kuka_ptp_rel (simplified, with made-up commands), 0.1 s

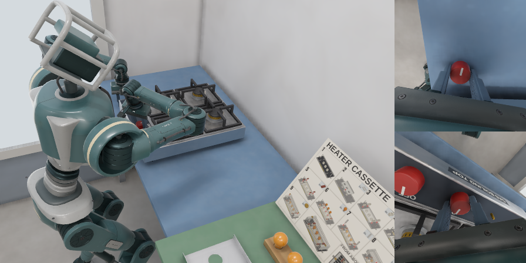R joints 84 1 -90 107 -108 89 -102, 333 100 105, 19 10 -98, -47 88 0, 36. L joints 98 69 -121 100 -91 66 -87, 422 387 18, 0 -1 -100, 89 -46 0, 37. Torso joints 343. Base. Camera -324 -966 1066, 53 57 -62, 76 -65 6

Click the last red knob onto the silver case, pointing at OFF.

R: PTP_REL {A1 0.09, A2 0.01, A3 0.09, A4 0.08, A5 0.09, A6 0.07, A7 0.04}
R: GRIP(26.4)
L: PTP_REL {A1 0.01, A2 0.02, A3 -0.01, A4 0.05, A5 -0.04, A6 -0.01, A7 0.04}
L: GRIP(26.0)
